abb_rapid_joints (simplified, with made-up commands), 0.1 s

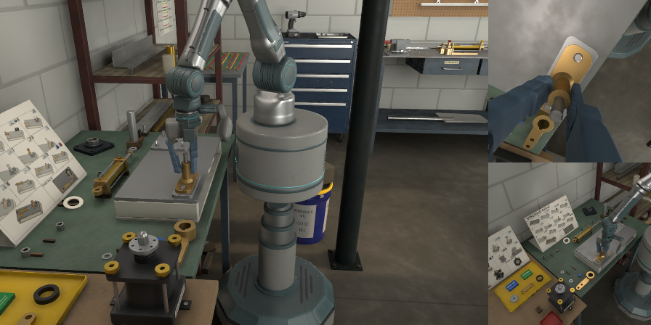R joints -64 28 116 0 37 -42, 244 430 947, 0 -1 -100, -96 -28 0, 25. Torso joints 207. Base. Camera -32 1458 1441, 11 -91 -41, -99 -12 0
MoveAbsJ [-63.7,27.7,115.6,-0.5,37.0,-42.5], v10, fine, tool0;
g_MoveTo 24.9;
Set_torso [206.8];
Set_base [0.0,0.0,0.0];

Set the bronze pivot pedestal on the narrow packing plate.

MoveAbsJ [-63.7,27.7,115.4,-0.6,37.2,-42.4], v10, fine, tool0;
g_MoveTo 36.0;
Set_base [0.1,0.0,0.0];
